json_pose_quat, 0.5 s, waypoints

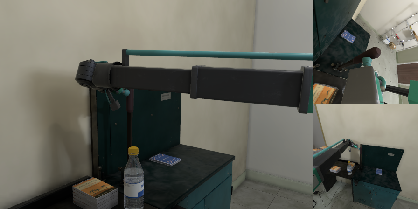R 756 543 357, 54 -74 -41, -28 -61 74, 40. Camera -195 726 475, 94 -29 -16, -29 -96 0
{"arm": {"position": [0.756, 0.543, 0.357], "rotation": [0.440, 0.839, 0.002, 0.319], "gripper": 0.040}}

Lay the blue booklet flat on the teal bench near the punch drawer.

{"arm": {"position": [0.738, 0.567, 0.356], "rotation": [0.451, 0.830, -0.001, 0.328]}}
